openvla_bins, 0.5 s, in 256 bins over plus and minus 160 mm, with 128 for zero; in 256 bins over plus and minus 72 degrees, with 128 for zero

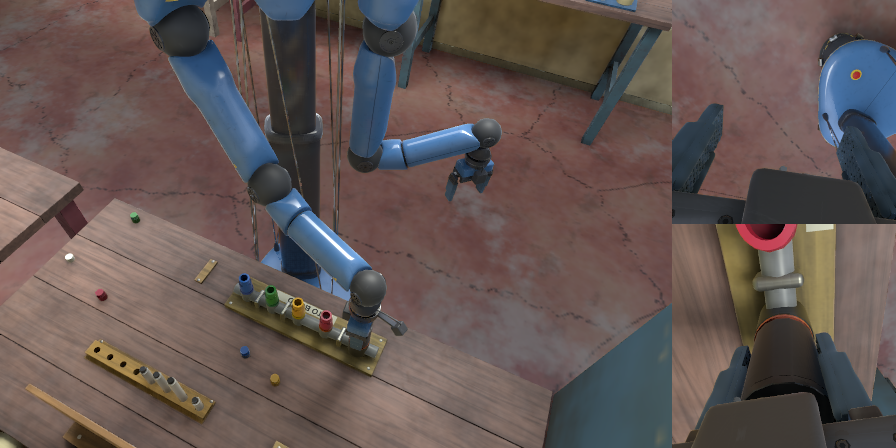R 59 269 1109, -3 61 79, 35 -73 58, 51. L 382 -97 1351, -3 62 79, -94 24 -22, 94. Base. Camera 1135, 3 -61 -79

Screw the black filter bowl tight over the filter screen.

128 128 128 127 141 145 167 128 128 128 128 128 128 255 128 128 128
